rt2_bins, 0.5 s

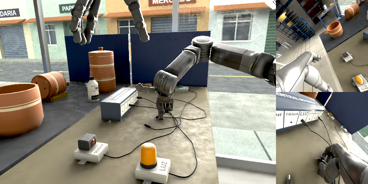R 537 -252 -2, 0 0 -100, 12 -99 0, 0, tips 18 35 106, 20 56 107, 7 43 72, -10 40 63, -21 40 57. L 578 200 356, 0 0 -100, -100 0 0, 96, tips 15 12 123, 21 -106 124, 4 -106 125, -13 -107 122, -28 -104 102. Base. Camera 448 569 351, 22 -94 -26, -98 -22 -3

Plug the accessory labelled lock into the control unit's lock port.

0 185 123 148 110 126 92 255 128 129 127 128 126 128 128 128 124 128 128 125 128 128 125 128 128 128 128 128 128 0 128 128 128 128 128 128 128 128 128 128 128 128 128 128 128 128 128 128
